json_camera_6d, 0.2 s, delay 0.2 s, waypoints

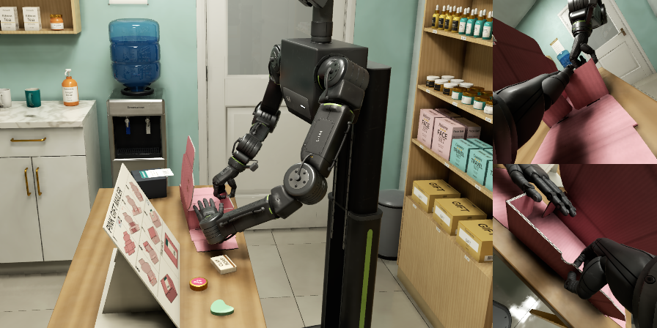R -77 122 1896, 1 95 33, -96 11 -27, 0, tips 16 27 90, 17 39 87, 6 38 53, -9 36 47, -18 35 43. L -105 195 1768, -3 54 84, 23 82 -52, 26, tips 49 -86 60, 23 -121 81, 4 -129 86, -15 -122 82, -33 -103 71. Base. Camera 768, 1 -95 -32
{"right": {"position": [-0.077, 0.122, 1.896], "rotation": [0.290, 0.308, -0.906, -0.957, 0.108, -0.270], "gripper": 0.000, "thumb": [0.016, 0.027, 0.090], "index": [0.017, 0.039, 0.087], "middle": [0.006, 0.038, 0.053], "ring": [-0.009, 0.036, 0.047], "little": [-0.018, 0.035, 0.043]}, "left": {"position": [-0.105, 0.195, 1.768], "rotation": [0.972, -0.180, 0.153, 0.234, 0.820, -0.523], "gripper": 0.026, "thumb": [0.049, -0.086, 0.060], "index": [0.023, -0.121, 0.081], "middle": [0.004, -0.129, 0.086], "ring": [-0.015, -0.122, 0.082], "little": [-0.033, -0.103, 0.071]}, "base": [0.000, 0.000, 0.000]}

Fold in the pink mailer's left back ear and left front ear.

{"right": {"position": [-0.081, 0.132, 1.900], "rotation": [0.285, 0.313, -0.906, -0.958, 0.105, -0.265], "gripper": 0.000, "thumb": [0.016, 0.044, 0.079], "index": [0.020, 0.025, 0.079], "middle": [0.006, 0.038, 0.053], "ring": [-0.009, 0.036, 0.046], "little": [-0.018, 0.034, 0.043]}, "left": {"position": [-0.099, 0.204, 1.774], "rotation": [0.962, -0.240, 0.131, 0.273, 0.806, -0.525], "gripper": 0.034, "thumb": [0.055, -0.079, 0.067], "index": [0.023, -0.121, 0.081], "middle": [0.004, -0.129, 0.086], "ring": [-0.015, -0.122, 0.082], "little": [-0.036, -0.095, 0.078]}, "base": [0.000, 0.000, 0.000]}
